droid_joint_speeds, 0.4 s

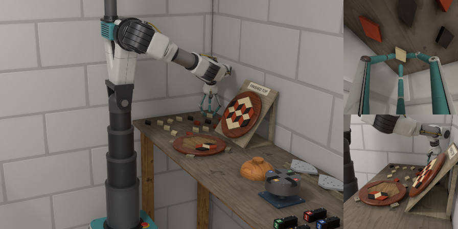R joints 63 -5 -80 46 -114 60 107, 604 247 819, 16 30 -94, -55 82 17, 35, tips 0 -24 199, 21 13 199, -20 12 200. Torso joints 443. Base. Camera -618 -1912 1596, 40 87 -30, 91 -42 0

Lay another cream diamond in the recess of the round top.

[0.06, 0.05, 0.01, 0.13, 0.01, 0.08, 0.08, 0.92, 0.000, 0.006, -0.002, -0.007, -0.005, -0.003, 0.010, -0.005, -0.004, 0.000, 0.000, 0.000, 0.000]
